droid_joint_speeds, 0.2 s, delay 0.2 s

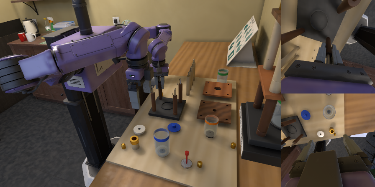R joints 136 61 60 111 -28 -114 83, 447 -268 264, 0 0 -100, 0 -100 0, 94. L joints 86 34 93 117 -56 -112 -141, 401 57 116, 0 0 -100, -99 -17 0, 19. Torso joints 717. Base. Camera 696 -769 627, -38 76 -53, 92 39 -10

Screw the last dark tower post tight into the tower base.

[0.00, 0.00, 0.00, 0.00, 0.00, 0.00, 0.00, 0.00, 0.01, -0.01, -0.01, -0.01, 0.01, 0.00, -0.03, 1.00, 0.000, 0.000, 0.000, 0.00]
